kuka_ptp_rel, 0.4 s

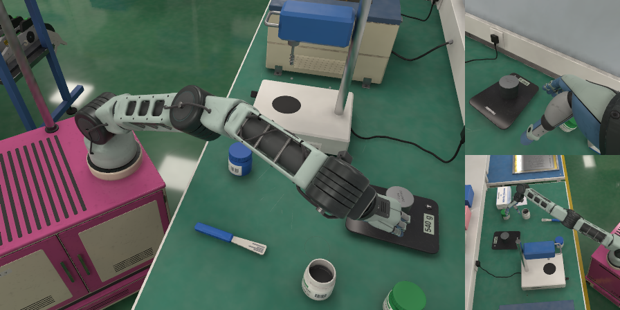R joints 61 59 -53 31 85 86 -34, 629 -853 171, 27 31 -91, 75 -66 0, 81, tips 13 -11 103, 18 89 104, 3 89 105, -11 90 102, -23 87 86. Camera 131 -1128 844, 35 61 -71, 86 -50 0

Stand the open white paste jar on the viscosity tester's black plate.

PTP_REL {A1 8.41, A2 1.26, A3 1.98, A4 1.21, A5 7.53, A6 3.67, A7 4.96}
